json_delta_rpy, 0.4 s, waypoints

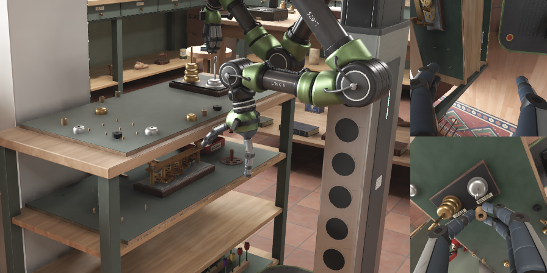R 559 -279 176, 0 1 -100, -86 51 0, 8, tips 0 -12 145, 12 14 147, -12 12 147. L 176 216 -8, 39 -2 -92, -92 5 -39, 126, tips 0 75 145, 12 -74 147, -12 -74 147. Base. Camera -638 1573 565, 52 -80 -31, -83 -55 3

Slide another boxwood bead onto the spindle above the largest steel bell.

{"right": {"position": {"x": -7.5, "y": -20.3, "z": 1.5}, "rotation": {"roll": -0.3, "pitch": 0.2, "yaw": 0.0}, "grip": 0.00, "thumb": {"thumb_x": 0.0, "thumb_y": 5.0, "thumb_z": -2.3}, "index": {"index_x": 0.0, "index_y": -5.2, "index_z": -1.1}, "middle": {"middle_x": 0.0, "middle_y": -3.8, "middle_z": -1.2}}, "left": {"position": {"x": 0.1, "y": 0.2, "z": 0.0}}}
